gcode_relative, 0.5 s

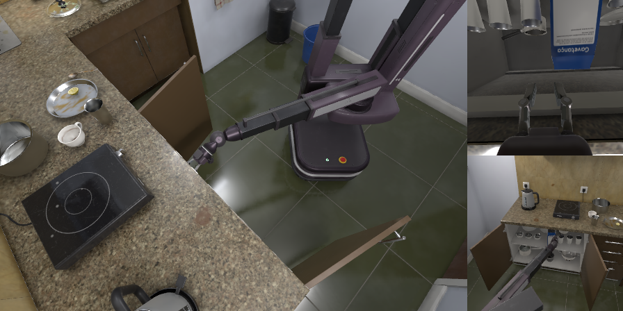R 482 -840 254, 68 -68 -27, 70 71 -1, 28. Camera 873 -586 1171, -46 -5 -89, -3 100 -4

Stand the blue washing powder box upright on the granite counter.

G91 G1 X28.9 Y-18.4 Z0.5 A0.4 B-0.1 C4.9 S28.2
